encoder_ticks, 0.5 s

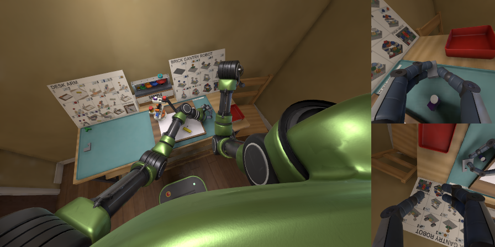R joints 18 20 123 -36 -92 -137, 557 -453 244, 34 -19 -92, -24 93 -28, 34, tips 0 -26 145, 12 25 147, -12 25 146. L joints -42 30 60 55 -71 14, 530 -354 58, 40 -81 -43, -90 -27 -33, 13, tips 0 17 145, 12 -10 145, -12 -16 146. Torso joints 642. Base. Camera 98 -25 771, 47 -16 -87, -33 -94 0
2250,2271,3447,1644,998,492,34,0,-26,145,12,25,147,-12,25,146,1575,2390,2729,2674,1239,2209,13,0,17,145,12,-10,145,-12,-16,146,642,0,0,2048

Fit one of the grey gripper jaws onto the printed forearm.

2281,2185,3555,1948,903,568,29,0,-23,145,12,22,146,-12,23,146,1675,2095,3108,2706,1367,1848,0,0,5,140,12,-4,142,-12,-2,141,642,0,0,2048
